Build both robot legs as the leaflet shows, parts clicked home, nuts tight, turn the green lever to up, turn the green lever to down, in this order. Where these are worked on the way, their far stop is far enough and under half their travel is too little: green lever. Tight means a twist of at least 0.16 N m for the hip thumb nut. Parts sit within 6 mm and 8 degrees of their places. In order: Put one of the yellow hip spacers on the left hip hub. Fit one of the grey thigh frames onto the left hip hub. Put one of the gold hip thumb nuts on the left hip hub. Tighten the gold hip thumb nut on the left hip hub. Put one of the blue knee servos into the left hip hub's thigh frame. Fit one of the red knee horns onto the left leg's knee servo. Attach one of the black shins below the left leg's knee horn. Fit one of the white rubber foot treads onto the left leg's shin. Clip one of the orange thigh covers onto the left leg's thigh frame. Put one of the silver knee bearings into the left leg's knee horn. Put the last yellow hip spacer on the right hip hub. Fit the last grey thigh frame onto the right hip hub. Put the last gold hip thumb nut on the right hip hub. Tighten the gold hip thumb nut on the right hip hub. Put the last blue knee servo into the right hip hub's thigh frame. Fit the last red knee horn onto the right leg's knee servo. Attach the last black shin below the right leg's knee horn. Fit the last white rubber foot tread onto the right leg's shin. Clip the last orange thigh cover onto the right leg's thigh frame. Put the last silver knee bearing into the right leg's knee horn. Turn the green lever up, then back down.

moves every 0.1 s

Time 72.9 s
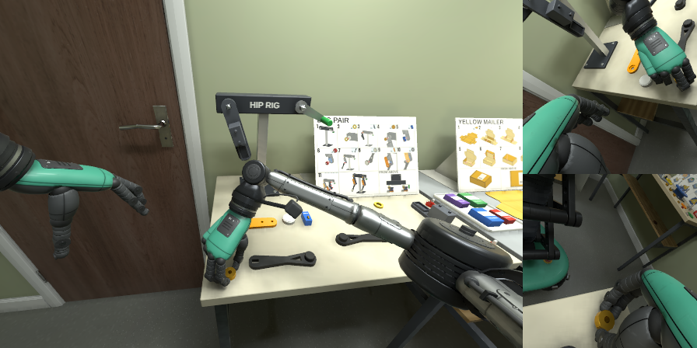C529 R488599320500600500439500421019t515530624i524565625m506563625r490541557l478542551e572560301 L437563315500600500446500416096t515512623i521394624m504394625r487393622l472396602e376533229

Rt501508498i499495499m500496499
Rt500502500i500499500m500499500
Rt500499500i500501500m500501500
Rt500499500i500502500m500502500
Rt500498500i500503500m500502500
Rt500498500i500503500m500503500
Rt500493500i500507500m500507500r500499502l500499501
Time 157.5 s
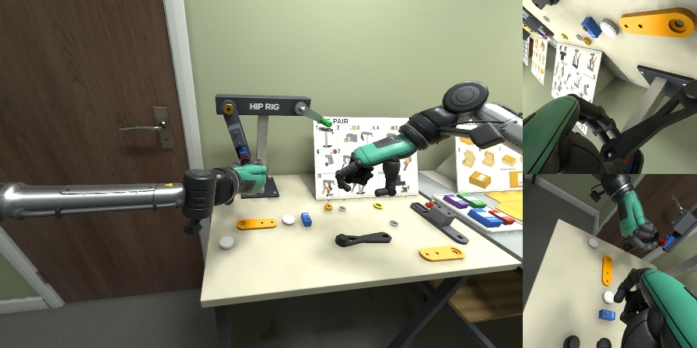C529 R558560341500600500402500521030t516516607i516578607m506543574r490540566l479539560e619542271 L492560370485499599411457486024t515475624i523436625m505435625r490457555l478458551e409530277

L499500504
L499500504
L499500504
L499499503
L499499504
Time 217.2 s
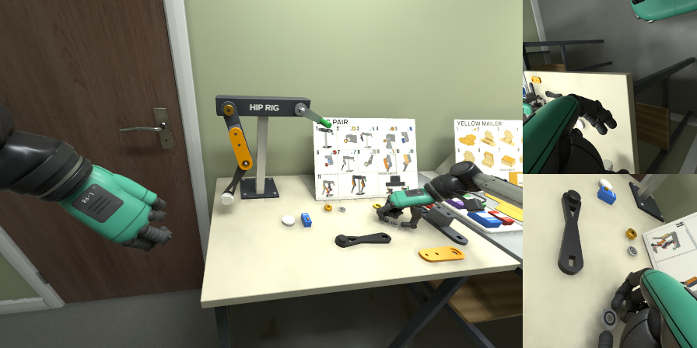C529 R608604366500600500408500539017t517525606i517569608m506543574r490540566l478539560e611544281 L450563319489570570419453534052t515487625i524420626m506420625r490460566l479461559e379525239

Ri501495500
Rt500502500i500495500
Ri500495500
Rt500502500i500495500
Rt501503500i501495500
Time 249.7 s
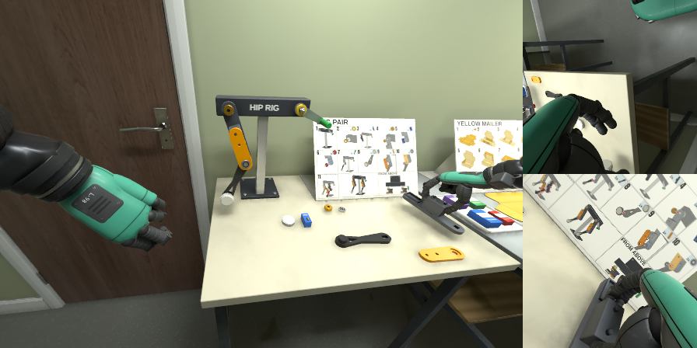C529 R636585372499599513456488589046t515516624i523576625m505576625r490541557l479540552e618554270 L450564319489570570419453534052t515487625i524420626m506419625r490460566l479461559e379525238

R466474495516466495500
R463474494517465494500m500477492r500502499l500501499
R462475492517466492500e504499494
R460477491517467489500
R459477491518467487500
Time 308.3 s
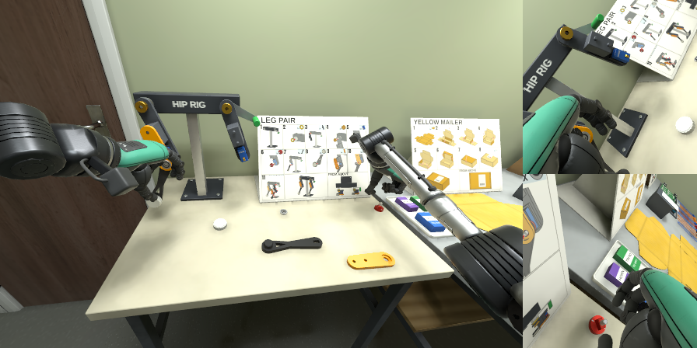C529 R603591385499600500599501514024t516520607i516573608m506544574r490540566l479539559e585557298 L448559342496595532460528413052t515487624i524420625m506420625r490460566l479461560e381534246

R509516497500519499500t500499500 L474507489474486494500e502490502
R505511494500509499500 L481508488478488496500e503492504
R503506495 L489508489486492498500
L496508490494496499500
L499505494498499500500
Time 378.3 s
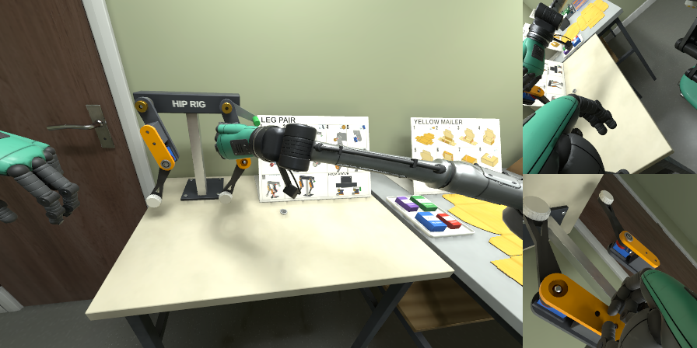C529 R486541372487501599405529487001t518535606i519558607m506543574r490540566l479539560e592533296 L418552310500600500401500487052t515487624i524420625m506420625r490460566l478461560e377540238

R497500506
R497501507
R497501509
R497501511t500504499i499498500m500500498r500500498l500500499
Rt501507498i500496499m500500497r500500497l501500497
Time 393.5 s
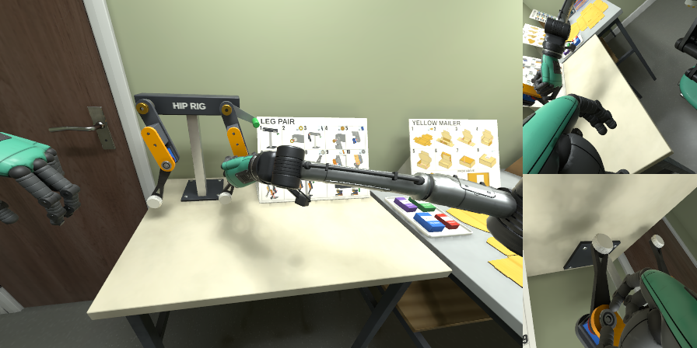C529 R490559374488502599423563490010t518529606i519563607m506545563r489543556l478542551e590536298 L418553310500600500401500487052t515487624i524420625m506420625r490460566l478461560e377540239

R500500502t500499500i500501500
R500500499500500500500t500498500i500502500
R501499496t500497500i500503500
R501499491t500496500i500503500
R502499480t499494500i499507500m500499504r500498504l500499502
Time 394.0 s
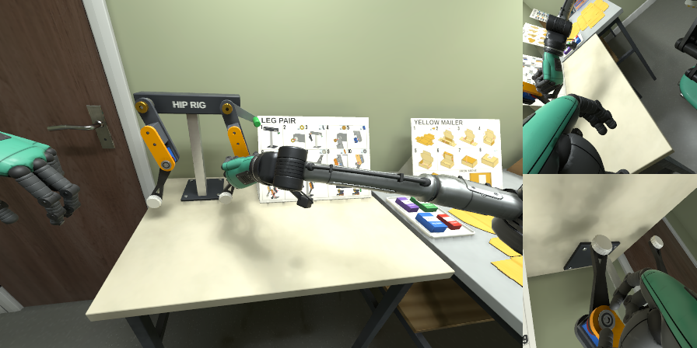C529 R491558371489501599423564490015t518526606i519566607m506545563r489543556l478542551e591536296 L418553310500600500401500487052t515487624i524420625m506420625r490460566l478461560e377540238

R504499468m500500506r500499503l501497503
R505499462i498504500m500500506r500498507l501498505
R504499462m500500506l501499503
R503500472m500499505r500500504
R502500485r500500502l500500502e504496497
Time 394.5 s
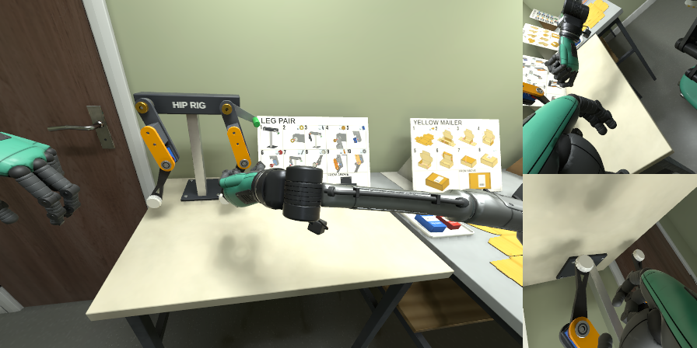C529 R493558354488501599423563490022t517521606i517572607m506544572r490541563l479539556e597537293 L418553310500600500401500487052t515487624i524420625m506420625r490460566l478461560e377540238

R500499494m500500502r500500502e501496499
hold
R500500500r500500502l501500502
hold
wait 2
Rt500500502i500502503m500500501
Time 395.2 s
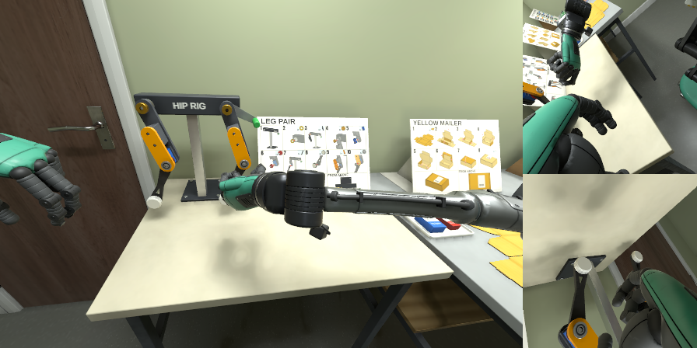C529 R493558352489501599423564490022t517521606i517572607m506544574r490541566l479539559e597537293 L418553310500600500401500487052t515487624i524420625m506420625r490460566l478461560e377540238

Rt501495509i500508511m499501512
Rt501484516i501521517m498509532
Rt501474515i505528513m499537546
Rt498473507i506520506m501559536
Rt499484501i506508501m502545517
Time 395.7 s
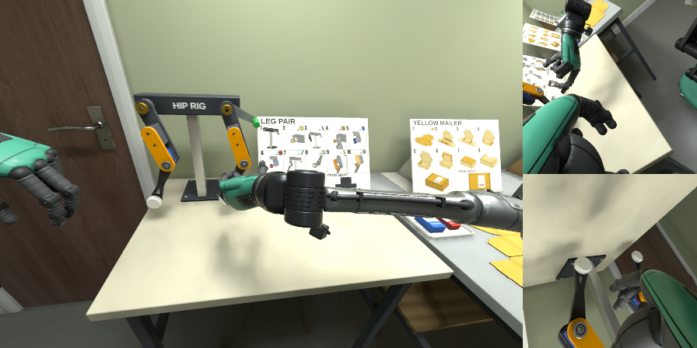C529 R493558352489501599423564490089t517492624i522603625m505589625r490541566l479539559e597537293 L418553310500600500401500487052t515487624i524420625m506420625r490460566l478461560e377540238

Rt498493499i503504499m502527502
Rt499497499m500511499
Rm500507500
hold
hold
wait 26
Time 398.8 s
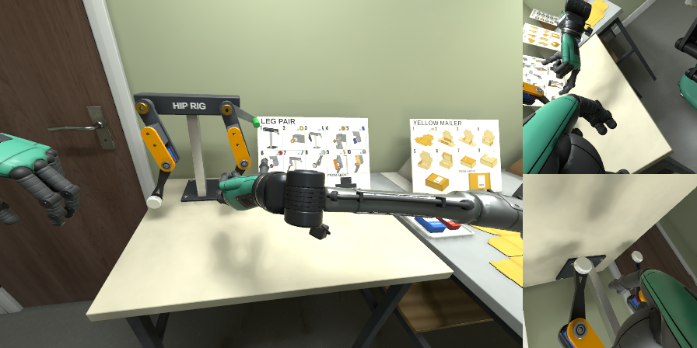C529 R493558352489501599423564490096t516488623i523604625m506607625r490541566l479539559e597537293 L418553310500600500401500487052t515487624i524420625m506420625r490460566l478461560e377540238

R501499494499500503500t499506502i500498501m500498500
R502497489499500509500t499513502i500493501m500492500
R504493489498500522500t500517501i500488500m500488500
R505489494496500534500i500489500m500488500
R506487500495500541500t500509500i500491500m500488500
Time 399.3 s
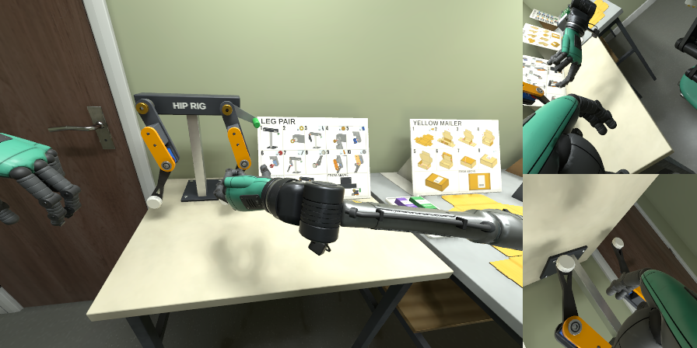C529 R494556349489502599408537489075t515504624i523592626m506595625r490541566l479539559e604544288 L418553310500600500401500487052t515487624i524420625m506420625r490460566l478461560e377540238

R506485505496499544500t500511500i500489500m500488500
R505484510496499545500t500514500i500489500m500488500e505544486
R504484513496500545500t500512500i500490500m500488500
R503483515495500545500t500508500i500489500m500488500
R505483518495500545500t500504499i500496499m500497499r500500499
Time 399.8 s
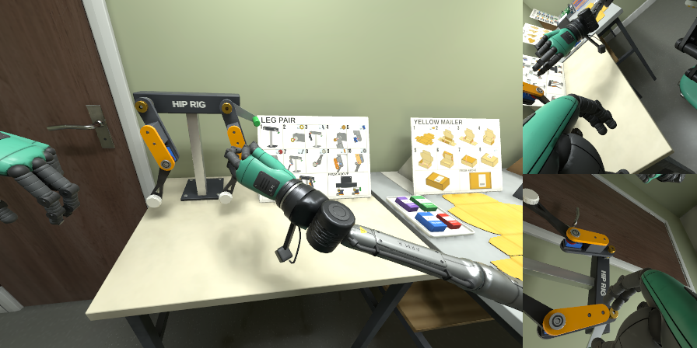C529 R496546354487502599412455490041t515520625i523576626m506576625r490541566l479539559e604568281 L418552310500600500401500487052t515487624i524420625m506420625r490460566l478461560e377540238

R505483520496500545500t500499500i500498500m500499500e460563488
R505484521496501546500t500499500i500498500m500499500e449559488
R504484522495501546500t501511498i500492499m500492499r500500498l500500499
R503486523495500544500t500501500i500498500m500498500r500499500l500500501
R502488521495500539500t500506499i500497499m500497499l500501500e445522498
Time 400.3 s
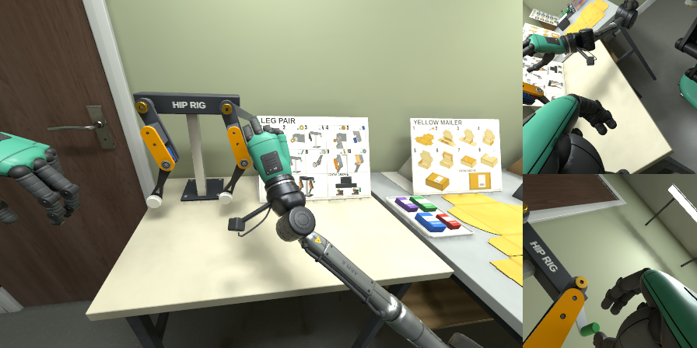C529 R499537366486501599475403497028t516527623i523569625m506570625r490540565l479539559e577596276 L418553310500600500401500487052t515487624i524420625m506420625r490460566l478461560e377540238

R501491518496501533500t499496501i500502501m500501501r500500501l500500501e456510502
R500493513498501522500
R499496509499501511500
R500498505499500505500
hold
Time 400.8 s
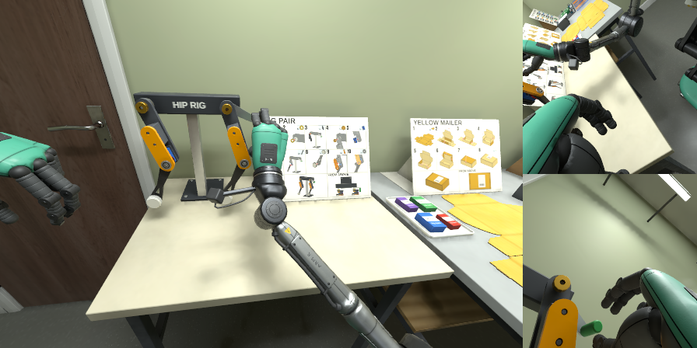C529 R499535372486500599511401502034t515523624i523571626m506571626r490540566l478539560e563598277 L418553310500600500401500487052t515487624i524420625m506420625r490460566l478461560e377540238

hold
hold
R501499510501501500500
R502499521
R501500525
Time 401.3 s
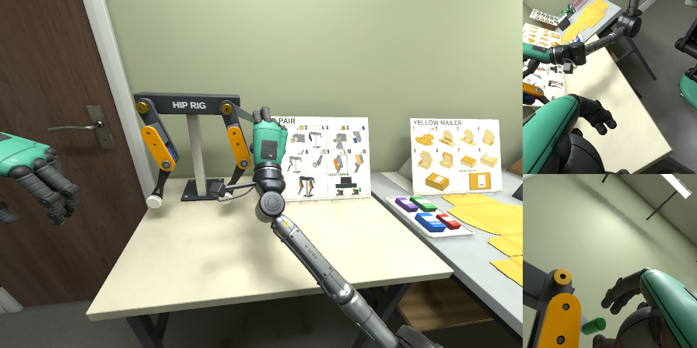C529 R500534378487500599511401501034t515523624i523571626m506571626r490540566l478539560e562597280 L418553310500600500401500487052t515487624i524420625m506420625r490460566l478461560e377540238

R499500522
R499499513
hold
hold
R500500499
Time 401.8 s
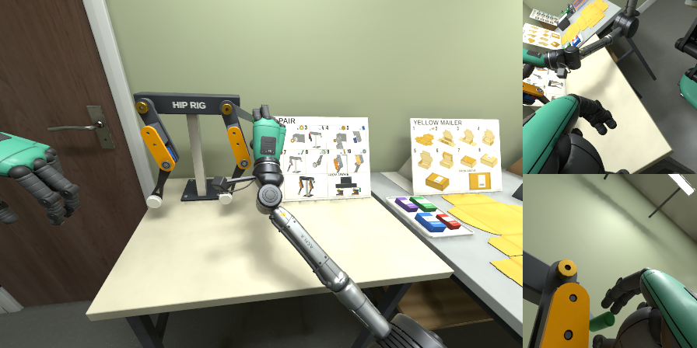C529 R499534383487500599511401501034t515523624i523571626m506571626r490540566l478539560e560594283 L418553310500600500401500487052t515487624i524420625m506420625r490460566l478461560e377540238

Rt500503500i500495500m500497500
Rt500505500i500493500m500494500
Rt500505500i500493500
Rt500505500i500493500m500494500
Rt500504500i500493500m500494500
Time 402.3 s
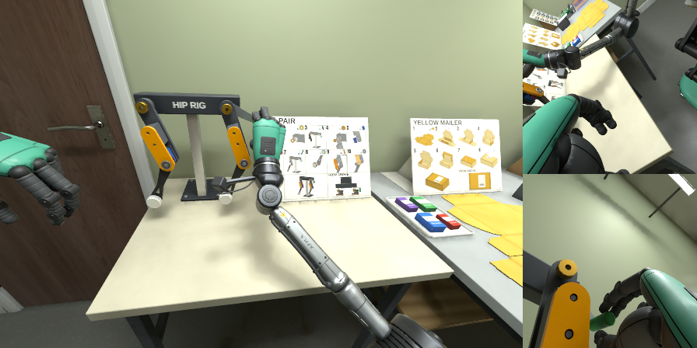C529 R499534383487500599511401501020t515529624i524563626m506564626r490540566l478539560e560594283 L418553310500600500401500487052t515487624i524420625m506420625r490460566l478461560e377540238

Rt500504500i500495499m500494499
Rt500504500i500499499m500494500
Rt500504500m500494500
Rt500505500m500500499
Rt500501500i500498500m500498499
Rt501508497i499494498m500493497r500500499l501500499
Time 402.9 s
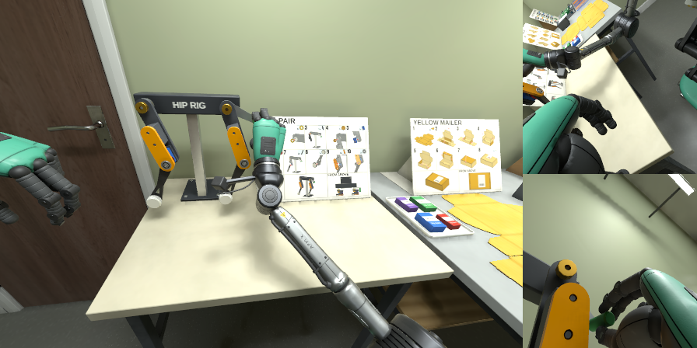C529 R499534383487500599511401501013t515534625i524562626m506560626r490540566l478539560e560594283 L418553310500600500401500487052t515487624i524420625m506420625r490460566l478461560e377540238

Rt501514495i498490497m499489496r500500497l501500497
Rt501516494i498490496m499489495
Rt501518493i498489496m499489495r500500497l501500497
Rt502519493i498488496m500489495r500500497l501501497
Rt502520492m500488494
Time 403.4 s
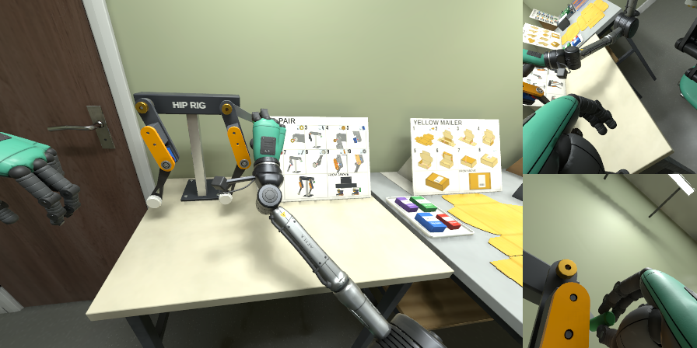C529 R499534383487500599511401501009t515535624i524560625m506558626r490540561l479540555e560594283 L418553310500600500401500487052t515487624i524420625m506420625r490460566l478461560e377540238

Rr500500497l500500498
R500499500500500499500r500501497l500500498
R501497500500500495500
R502493500501500491500t501517494i498490496m499490495r500501498l500501498
R504489500502500487500t501514495i498492497m499493496r500501498l500501498
R505485499503500484500t501518494i498492497m499494497
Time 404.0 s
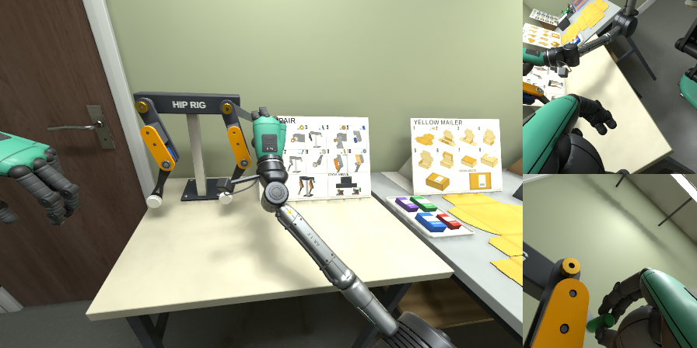C529 R500533383487501599498400500009t516532624i524558625m506555624r490541557l478540552e564593283 L418553310500600500401500487052t515487624i524420625m506420625r490460566l478461560e377540238

R506480500504501482500t500522492r500501499l500501499
R506477500504501480500t500526490i499492497r500501499e525480512
R504474499504500478500t500525491m500497499e531472515
R502473499504500476500r499501499e534465516
R499473498505500476500i498493498e534457516
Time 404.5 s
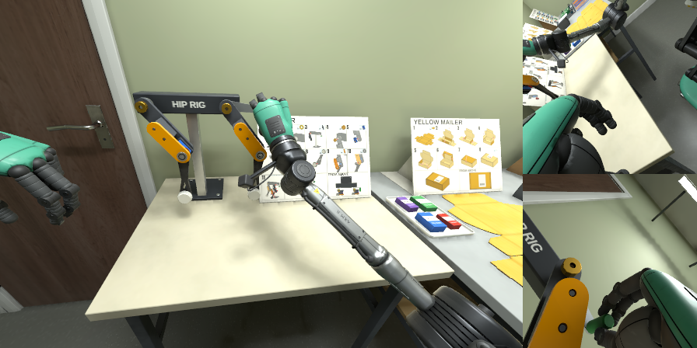C529 R501525383488501599460409496009t516531625i524557624m505553623r490542556l478541551e578582289 L418553310500600500401500487052t515487624i524420625m506420625r490460566l478461560e377540238

R498473498505500476500m500498499
R496474498504499477500t499525491
R494476498504499478500t501525491i499492497m500494497
R494478498504500480500
R493480498503500483500
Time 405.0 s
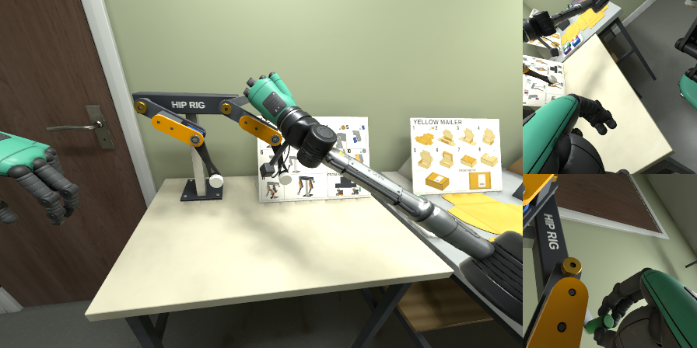C529 R499516383488500599426434491008t517531625i524557625m506551623r490543556l478542551e592557294 L418553310500600500401500487052t515487624i524420625m506420625r490460566l478461560e377540238

R493482498503499486500i498492497
R494484497503499489500
R495488498502499493500
hold
hold
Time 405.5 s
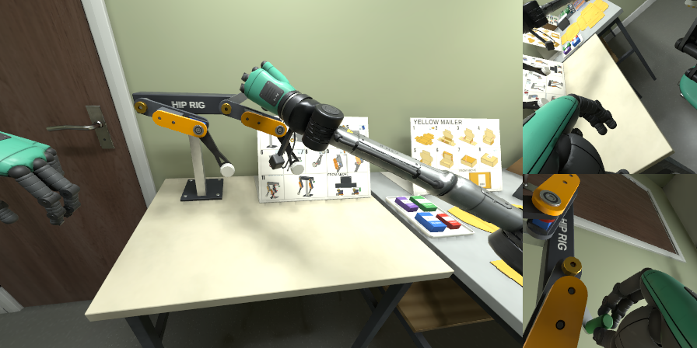C529 R497513383487501599415448490008t518531625i524557625m506550622r490543556l478542551e594545294 L418553310500600500401500487052t515487624i524420625m506420625r490460566l478461560e377540238

hold
R499494498501500505500
R500497499500500509500
R502501499499499512500
R504505499499499515500
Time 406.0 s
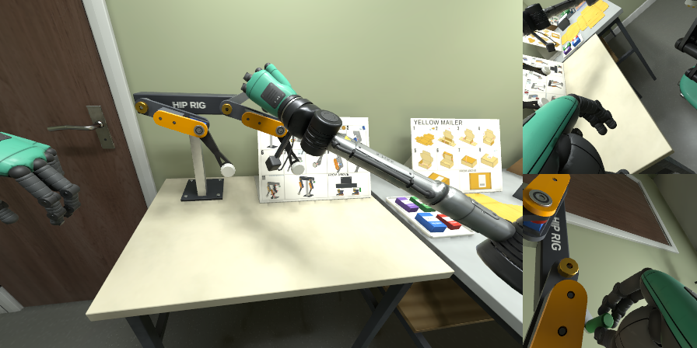C529 R498514383487501599422439490008t516533624i524559625m506552623r490543556l478542551e593552295 L418553310500600500401500487052t515487624i524420625m506420625r490460566l478461560e377540238

R504509500499500518500t501522492i497489496m500494497e487541497
R505513500498500519500
R504515500497500521500
R503517500497500523500t503520493i498487495m500492496
R502518500497500523500
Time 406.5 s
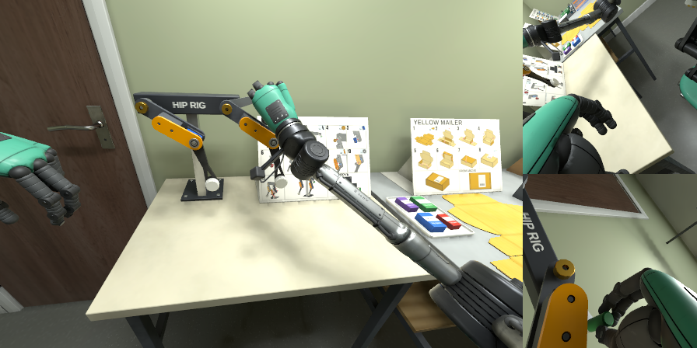C529 R501520383487499599449414493008t516534624i524560626m506553624r490543556l478542551e582576291 L418553310500600500401500487052t515487624i524420625m506420625r490460566l478461560e377540238

R500519500496500523500e464543484
R499520500496500523500e464536483
R497520500497500523500e465529483
R495518499497500522500e470521486
R494516499497499521500e476514490
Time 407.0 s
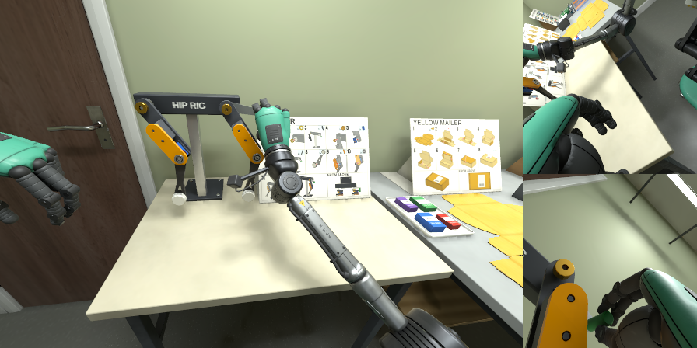C529 R501529383488499599489401498008t516534624i525560626m506553624r490543556l478542551e564593284 L418553310500600500401500487052t515487624i524420625m506420625r490460566l478461560e377540238

R493515499497499518500e484507495
R493513499497500516500t503519493i496486495m499491495e492501499
R493510499497500513500e496497503
R493508499498499510500e499497504
R495505499499499506500e500498502
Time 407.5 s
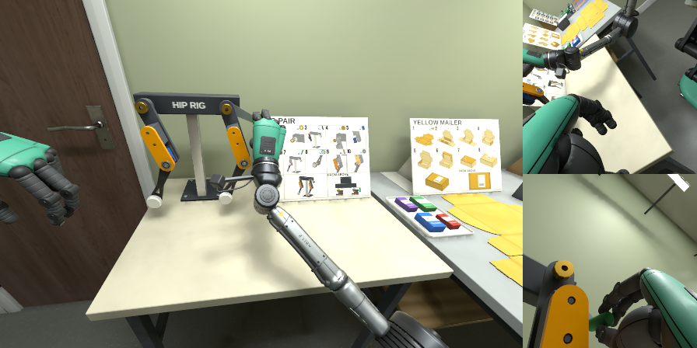C529 R499534383488499599517401501008t516535624i524560626m505554624r490543556l478542551e560593284 L418553310500600500401500487052t515487624i524420625m506420625r490460566l478461560e377540238

Rt504520493i497484494m500489495
hold
hold
R497504499t502510497i499491497m500494497
R498502499500500500500t500500499i500499500m500500499
R499501498t500499500i500501500m500501500
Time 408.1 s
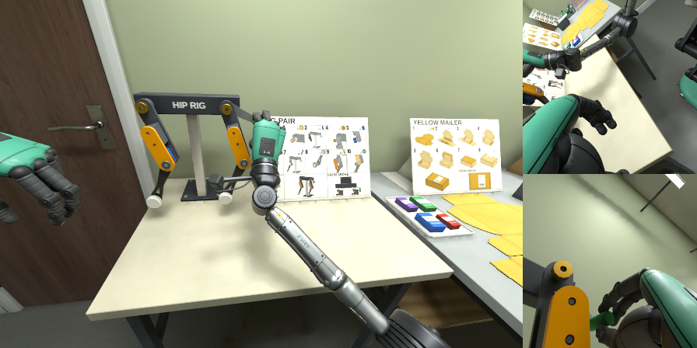C529 R500535383488499599518402501010t516534624i524562626m505555624r490543556l478542551e560593284 L418553310500600500401500487052t515487624i524420625m506420625r490460566l478461560e377540238

R500499497500500500500t500498500i499501500m500502500
R501498495t500498500i499501499
R501499491t500497500i499502499m500502499
R503503481t500491500i500507500m500511500r500499504l500499501
R507506470t500487500i500512500m501519500l501498505
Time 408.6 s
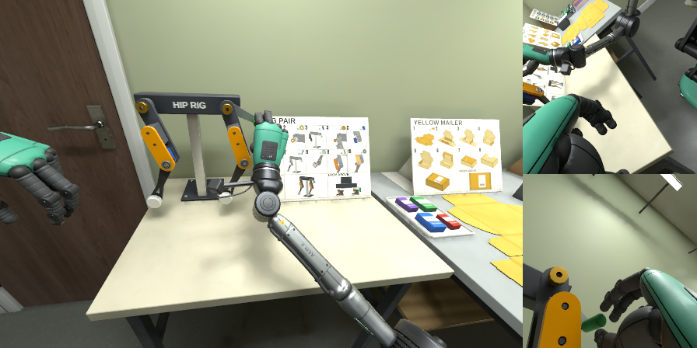C529 R501535376488499599518402501023t515527624i523568626m505563624r490542558l478541552e562595281 L418553310500600500401500487052t515487624i524420625m506420625r490460566l478461560e377540238

R514507459t500484500i500515500m501521501r500498507l500499504
R521506452t500484500i500515500m501517501l500499503e529516471
R527505450i500509500r500500503l500500502
R530502452r500500502
R528497459r500500502l501500502
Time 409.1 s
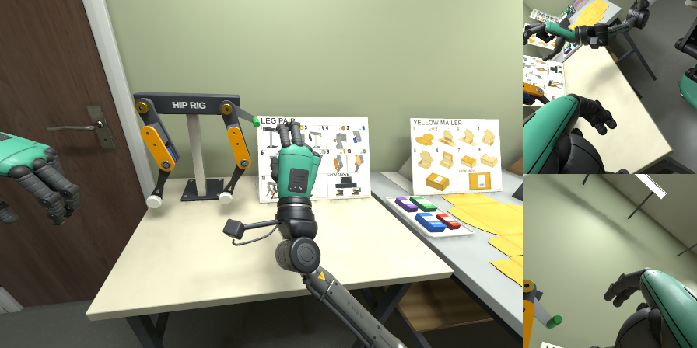C529 R514538351488499599518402502060t515509624i523584626m506584625r490541564l478540557e577603265 L418553310500600500401500487052t515487624i524420625m506420625r490460566l478461560e377540238

R523493467
R516492478r500500502l501500502e518498488
R509493487
R504496495
hold
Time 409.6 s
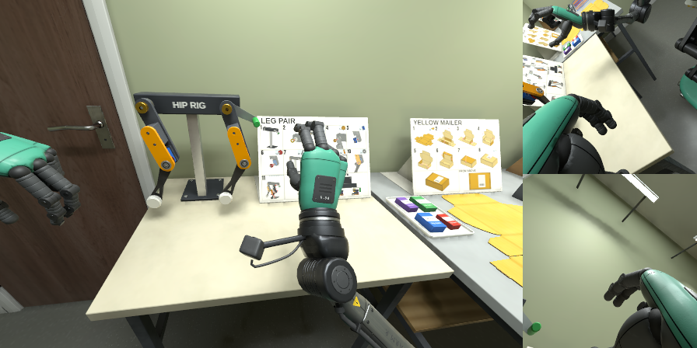C529 R520535343488499599518402501060t515509624i523584626m506584625r490541566l479540559e585603258 L418553310500600500401500487052t515487624i524420625m506420625r490460566l478461560e377540238

hold
R500499499
hold
hold
R500500500
hold
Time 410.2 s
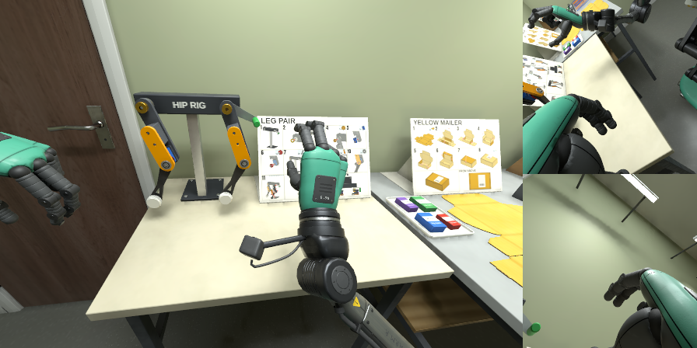C529 R520535343488499599518402501060t515509624i523584626m506584625r490541566l479540559e585603258 L418553310500600500401500487052t515487624i524420625m506420625r490460566l478461560e377540238

hold
hold
hold
hold
hold
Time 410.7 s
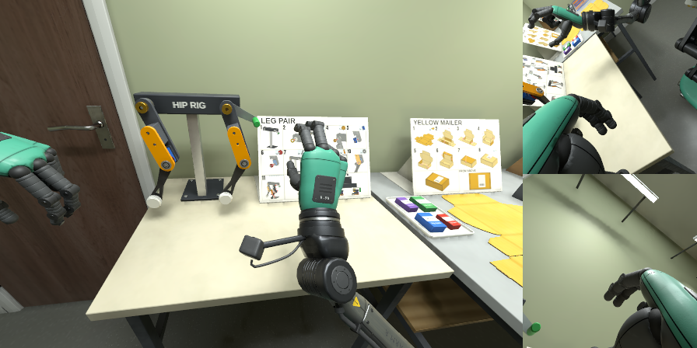C529 R520535343488499599518402501060t515509624i523584626m506584625r490541566l479540559e585603258 L418553310500600500401500487052t515487624i524420625m506420625r490460566l478461560e377540238

done
